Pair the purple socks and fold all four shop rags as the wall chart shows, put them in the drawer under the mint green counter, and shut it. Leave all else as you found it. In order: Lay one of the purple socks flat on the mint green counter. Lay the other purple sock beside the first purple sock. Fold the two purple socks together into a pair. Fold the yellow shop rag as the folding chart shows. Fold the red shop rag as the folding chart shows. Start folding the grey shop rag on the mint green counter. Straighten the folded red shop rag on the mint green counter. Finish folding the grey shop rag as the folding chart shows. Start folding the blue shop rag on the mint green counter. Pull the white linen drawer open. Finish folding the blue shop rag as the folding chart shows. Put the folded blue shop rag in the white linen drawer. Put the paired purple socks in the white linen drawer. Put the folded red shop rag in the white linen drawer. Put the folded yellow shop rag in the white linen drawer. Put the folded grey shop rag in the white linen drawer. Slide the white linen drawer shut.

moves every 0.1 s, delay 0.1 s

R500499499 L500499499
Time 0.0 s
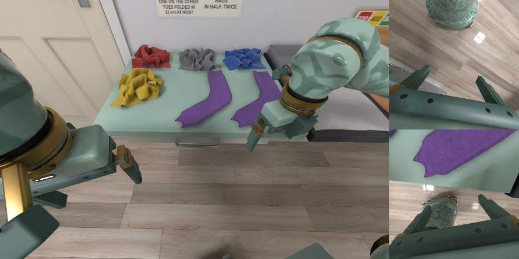C552 R547580304500600500595500532110e616544295 L459567269500600500406500467110e389527258 E481552

E500490
E500465
R500500500 L500500500 E500432
E500405
E500395
E500408
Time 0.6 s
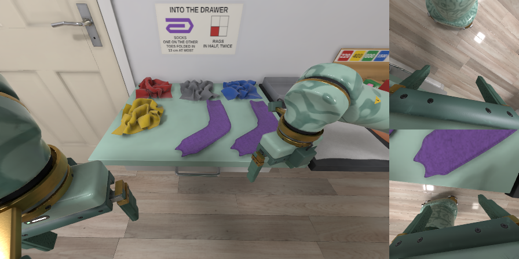C539 R547585301500600500595500532110e616548292 L459572267500600500406500467110e389531256 E481539

E500437
hold
hold
hold
hold
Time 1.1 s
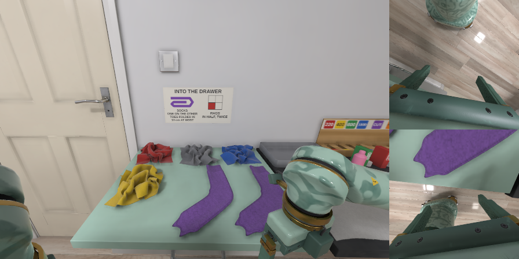C520 R547592299500600500595500532110e616556290 L459579265500600500405500467110e389538254 E481520

hold
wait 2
R500496499 L501496499e500493498
R501490499e501489497 L501491498e500482493
R501484498501500500500e502480495 L501484498501500500500e500472488
R501479498e501476494 L500478498e500468486
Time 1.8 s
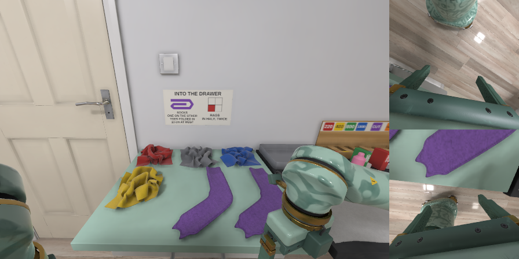C520 R547592300500600500595500532110e616556290 L459579266500600500405500468110e389537254 E481520

R500474499e500474495 L500474498e501466485
R500473500e500473495 L500473499e502465485
R500476499e500475494 L501476499e503469487
R500477499e500476494 L501477499e503471488
R500477499501500500500e500475494 L500476500e503472488
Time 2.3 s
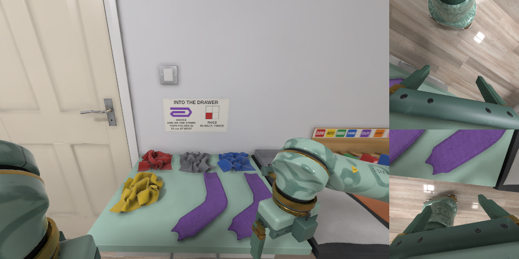C520 R545591306500600501595500532110e614554294 L456578272500600501405500468110e387532253 E481520

R500478499e500476494 L500478500501500500500e503474489
R500479500e500476494 L500479500e503474489
R500479500e500476494 L500479499e503473489
R500478500e500475494 L500477499e503473489
R500478499e500475494 L500477499e504473490
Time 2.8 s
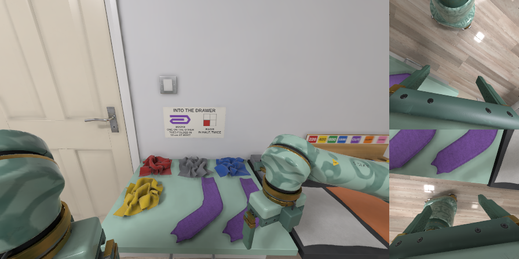C520 R543591312500600502595500532110e612554298 L454578279499600501405500468110e387530254 E481520

R500478499e500475494 L500478500e504474490
R500477500500500500500e499474495 L500477500e504473490
R500479500e499476495 L500479500e504475491
R500478500e499475495 L500478500500500500500e504474491
R501479500e499475495 L500479500e504474492
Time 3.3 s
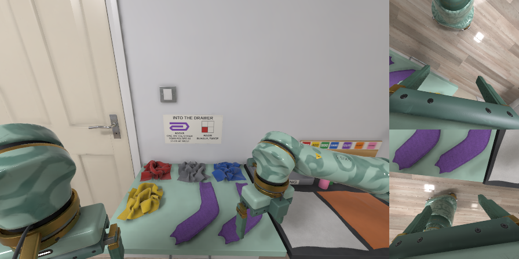C520 R541592319500600501595500532110e609553301 L452579285499600501405500468110e386528255 E481520

R500481500500500500500e499476496 L501481500e504476493
R500486500e499479496 L500486500499500500500e503480494
R500491501e499484496 L500492501e502485495
R500497500499500500500e500492498 Le501493498
hold
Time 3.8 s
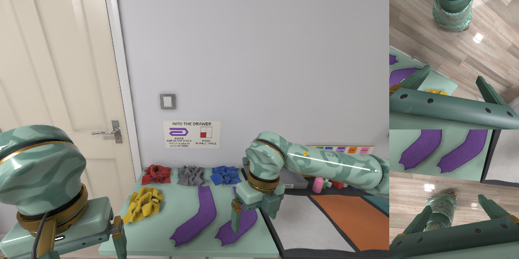C520 R539595324500600501595500532110e607551303 L450582290499600500405499468110e387527256 E481520

R500500500500500500500
hold
hold
E502506
E510525
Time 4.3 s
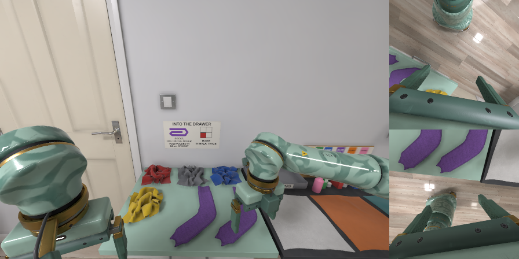C520 R539595323500600500595500532110e607550303 L451581290499600500405499468110e387526256 E481520

E522557
E535591
E545618
E550631
E549628
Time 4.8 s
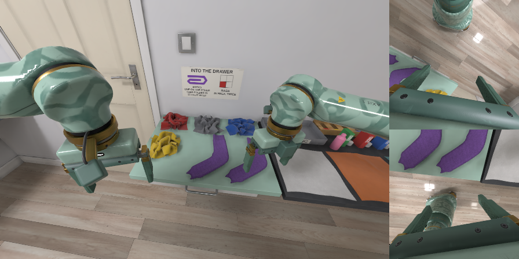C542 R552586319500600500598500518110e617542289 L460573298499600500402499481110e392517273 E490542

E541608
E528574
hold
hold
hold
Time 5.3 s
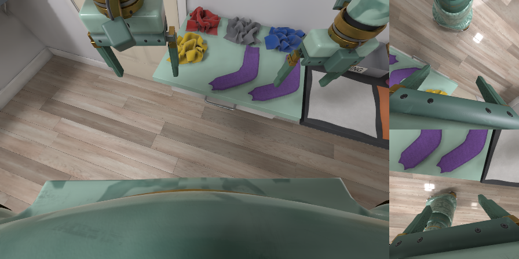C568 R567578315500600500600500501110e626534275 L472565310499600500400499498110e401509297 E500568

hold
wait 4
B502500498
B505501496
B508501494
B510502492
